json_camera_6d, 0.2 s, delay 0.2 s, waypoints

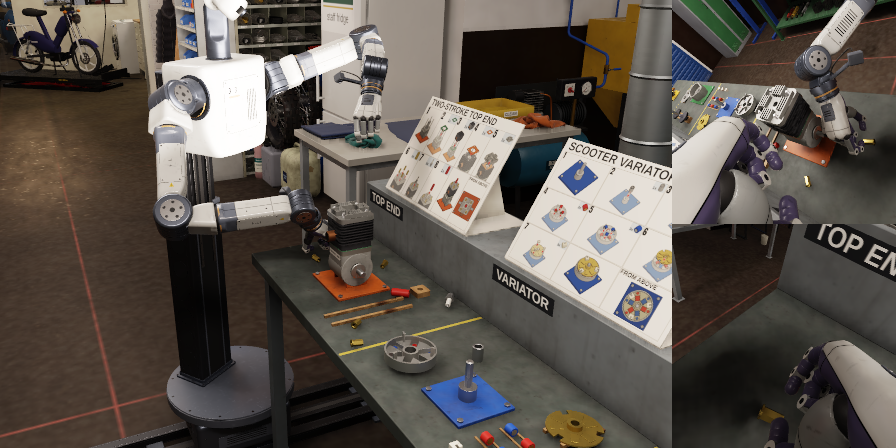R -55 75 1873, -20 78 60, 80 -22 56, 13, tips 18 27 106, 18 67 107, 6 44 74, -10 40 66, -22 39 60. L 74 -233 1872, 1 93 37, 23 -36 91, 15, tips 17 -26 106, 17 -68 107, 6 -43 74, -10 -40 66, -22 -40 59. Base. Camera 787, -1 -93 -36
{"right": {"position": [-0.055, 0.075, 1.873], "rotation": [-0.565, -0.590, 0.576, 0.799, -0.219, 0.560], "gripper": 0.013, "thumb": [0.018, 0.027, 0.106], "index": [0.018, 0.067, 0.107], "middle": [0.006, 0.044, 0.074], "ring": [-0.010, 0.040, 0.066], "little": [-0.022, 0.039, 0.060]}, "left": {"position": [0.074, -0.233, 1.872], "rotation": [-0.974, -0.078, 0.214, 0.228, -0.358, 0.905], "gripper": 0.015, "thumb": [0.017, -0.026, 0.106], "index": [0.017, -0.068, 0.107], "middle": [0.006, -0.043, 0.074], "ring": [-0.010, -0.040, 0.066], "little": [-0.022, -0.040, 0.059]}, "base": [0.000, 0.000, 0.000]}

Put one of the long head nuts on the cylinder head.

{"right": {"position": [-0.055, 0.085, 1.877], "rotation": [-0.574, -0.580, 0.579, 0.796, -0.226, 0.562], "gripper": 0.013, "thumb": [0.017, 0.026, 0.106], "index": [0.018, 0.067, 0.107], "middle": [0.006, 0.043, 0.074], "ring": [-0.010, 0.040, 0.066], "little": [-0.021, 0.039, 0.059]}, "left": {"position": [0.075, -0.233, 1.872], "rotation": [-0.974, -0.077, 0.214, 0.228, -0.359, 0.905], "gripper": 0.015, "thumb": [0.017, -0.026, 0.106], "index": [0.017, -0.068, 0.107], "middle": [0.006, -0.043, 0.074], "ring": [-0.010, -0.040, 0.066], "little": [-0.021, -0.040, 0.059]}, "base": [0.000, 0.000, 0.000]}
